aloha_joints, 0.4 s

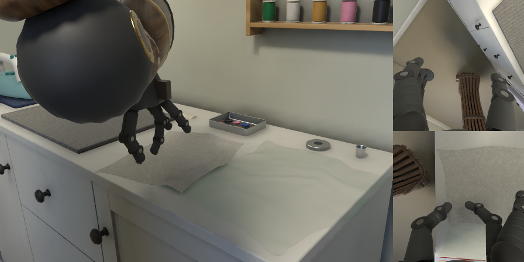R joints 0 19 97 19 -98 35, 446 -350 53, 0 0 -100, 85 -53 0, 25, tips 0 -22 145, 23 102 129, 0 20 147, -23 103 129. L joints 49 0 57 0 -106 90, 699 237 229, 0 0 -100, 0 -100 0, 126, tips 0 76 145, 23 -74 147, 0 -74 147, -23 -74 147. Torso joints 897. Camera -187 -430 314, 94 -2 -34, -3 -100 -4
[0.860, 0.000, 0.989, -0.001, -1.849, 1.570, 1.00, 0.000, 0.076, 0.145, 0.023, -0.074, 0.147, 0.000, -0.074, 0.147, -0.023, -0.074, 0.147, 0.008, 0.334, 1.700, 0.336, -1.704, 0.606, 0.20, 0.000, -0.022, 0.145, 0.023, 0.102, 0.129, 0.000, 0.020, 0.147, -0.023, 0.103, 0.129, 0.897]

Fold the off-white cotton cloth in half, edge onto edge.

[0.860, 0.000, 0.989, -0.001, -1.849, 1.570, 1.00, 0.000, 0.076, 0.145, 0.023, -0.074, 0.147, 0.000, -0.074, 0.147, -0.023, -0.074, 0.147, 0.004, 0.333, 1.694, 0.333, -1.693, 0.601, 0.20, 0.000, -0.023, 0.145, 0.023, 0.102, 0.129, 0.000, 0.021, 0.147, -0.023, 0.102, 0.129, 0.897]
